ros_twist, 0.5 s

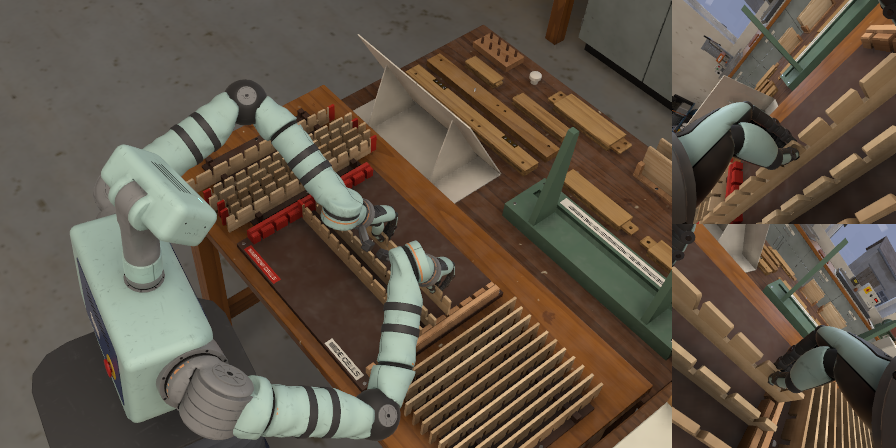R 597 -87 82, 1 0 -100, 98 18 0, 2, tips 12 30 105, 17 44 106, 4 45 105. L 566 80 81, 8 1 -100, -97 -22 -8, 2, tips 13 -32 104, 18 -45 106, 4 -46 105. Base. Camera -51 -904 1585, 28 55 -78, 89 -46 0

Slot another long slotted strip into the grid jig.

right_twist: {linear: {x: 0.001, y: 0.000, z: -0.037}, angular: {x: 0.00, y: 0.00, z: 0.00}}
right_gripper: {position: 0.000}
right_thumb: {thumb_x: 0.000, thumb_y: 0.000, thumb_z: 0.000}
right_index: {index_x: 0.000, index_y: 0.000, index_z: 0.000}
right_middle: {middle_x: 0.000, middle_y: 0.000, middle_z: 0.000}
left_twist: {linear: {x: 0.001, y: -0.001, z: -0.037}, angular: {x: -0.01, y: -0.01, z: 0.00}}
left_gripper: {position: 0.000}
left_thumb: {thumb_x: 0.000, thumb_y: 0.000, thumb_z: 0.000}
left_index: {index_x: 0.000, index_y: 0.000, index_z: 0.000}
left_middle: {middle_x: 0.000, middle_y: 0.000, middle_z: 0.000}
cmd_vel: {linear: {x: 0.000, y: 0.000}, angular: {z: 0.000}}
